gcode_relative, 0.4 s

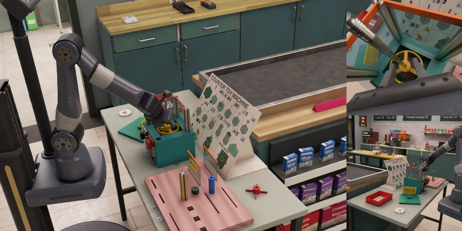R 460 71 932, 32 55 -77, 86 -51 0, 46. Base. Camera 376 -1390 1805, 7 87 -50, 99 -12 -7

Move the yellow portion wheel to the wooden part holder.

G91 G1 X0.9 Y0.3 Z-1.0
